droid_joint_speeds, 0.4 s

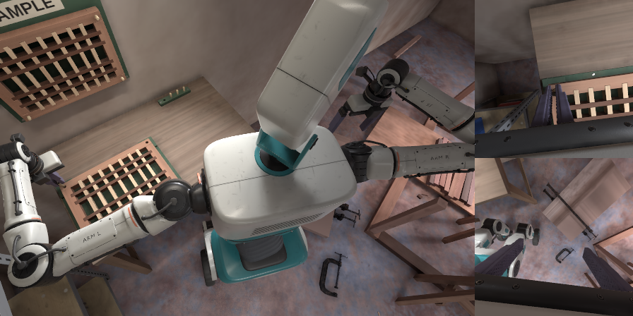R joints 46 117 -22 138 -57 93 -146, 225 -370 1039, 0 0 -100, 0 -100 0, 128. L joints 116 109 -113 94 79 -83 11, 305 652 875, 16 8 -98, 41 -91 -1, 9. Torso joints 338. Base. Camera -162 194 1729, 45 -19 -87, -24 -97 9

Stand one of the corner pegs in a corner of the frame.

[0.00, 0.00, 0.00, 0.00, 0.00, 0.00, 0.00, 0.00, -0.05, 0.00, -0.11, -0.02, 0.00, 0.16, 0.01, 1.00, 0.000, 0.000, 0.000, 0.000]
